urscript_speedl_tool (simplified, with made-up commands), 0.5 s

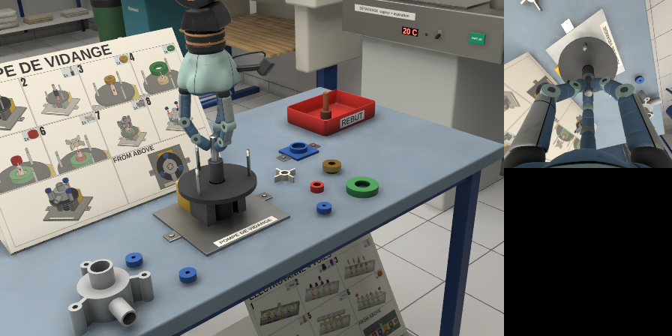R -81 371 860, -1 100 0, -38 0 -92, 8, tips 0 -11 146, 11 6 146, -11 6 146. Base. Camera 514, -2 44 90, 100 5 0

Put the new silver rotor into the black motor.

speedl(in_tool([-0.001, 0.000, 0.025, 0.00, 0.00, 0.00]), a=5)
rq_move(255)
set_thumb([0.000, 0.000, 0.000])
set_index([0.000, 0.000, 0.000])
set_middle([0.000, 0.000, 0.000])
set_base([0.000, 0.000, 0.000])
